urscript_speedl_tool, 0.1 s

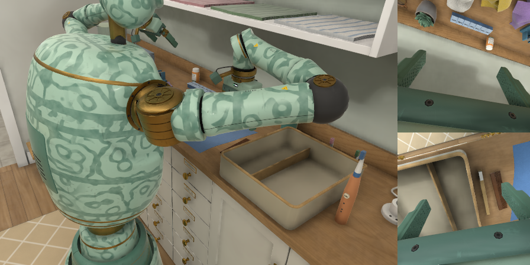R 129 405 809, 0 100 0, -58 0 81, 110. L -128 289 1235, 48 70 53, -74 0 67, 110. Base. Camera 600, 2 49 87, 100 -3 0

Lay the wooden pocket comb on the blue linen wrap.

speedl(in_tool([0.000, 0.000, 0.000, 0.00, 0.00, 0.00]), a=5) # right
rq_move(0) # right
speedl(in_tool([0.000, 0.004, 0.001, 0.00, 0.00, 0.00]), a=5) # left
rq_move(0) # left
set_base([0.000, 0.217, 0.00])
